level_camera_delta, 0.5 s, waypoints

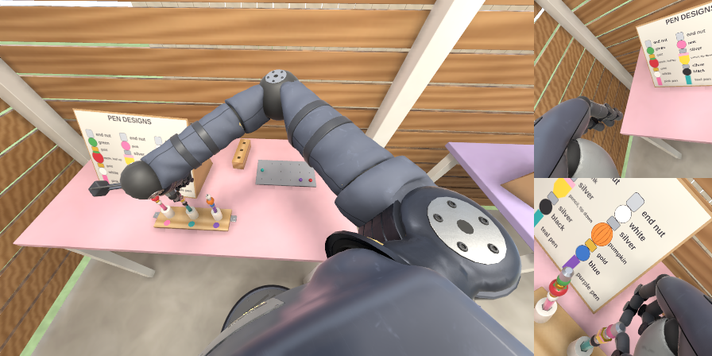R -268 461 303, -1 100 0, -20 0 98, 1, tips 17 35 106, 20 57 108, 6 45 62, -10 43 56, -22 42 51. L -514 178 53, 0 100 0, 56 0 -83, 96, tips 15 12 123, 21 -106 124, 4 -106 125, -13 -107 122, -28 -104 102. Base. Head -34 52. Camera 620, 0 79 62, 100 0 0

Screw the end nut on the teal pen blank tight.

R501500498501535498499t502510495i501491495m500500500r500500500l500500500 L500500500 B500500500
